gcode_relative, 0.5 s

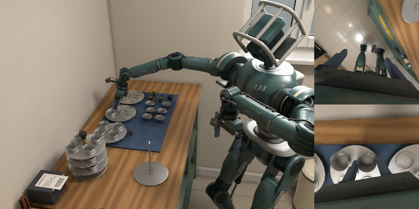R 505 -671 53, 29 -17 -94, -46 -89 2, 53. L 329 126 235, 0 0 -100, 0 -100 0, 110. Base. Camera 1015 917 1021, -38 -77 -51, -89 46 -4

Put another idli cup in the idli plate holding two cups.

T1 G91 G1 X-0.1 Y0.0 Z5.8 A0.0 B0.0 C0.0 S63.6
